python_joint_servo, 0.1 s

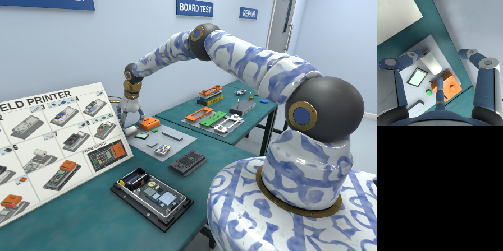R joints 38 71 33 55 140 -42 -110, 710 -274 60, 34 -9 -93, 21 -96 17, 81, tips 0 -49 147, 42 24 146, -42 24 147. Torso joints 578. Base. Camera 149 385 469, 33 -83 -45, -93 -38 2
arm.servo_j([0.672, 1.239, 0.581, 0.968, 2.447, -0.726, -1.911])
arm.gripper.move(0.081)
arm.move_thumb(0.000, -0.049, 0.147)
arm.move_index(0.042, 0.024, 0.146)
arm.move_middle(-0.042, 0.024, 0.147)
torso.move(0.578)
base.move(0.000, 0.000, 0.000)

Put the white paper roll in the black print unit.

arm.servo_j([0.665, 1.262, 0.581, 0.945, 2.442, -0.721, -1.914])
arm.gripper.move(0.082)
arm.move_index(0.043, 0.025, 0.146)
arm.move_middle(-0.042, 0.024, 0.146)
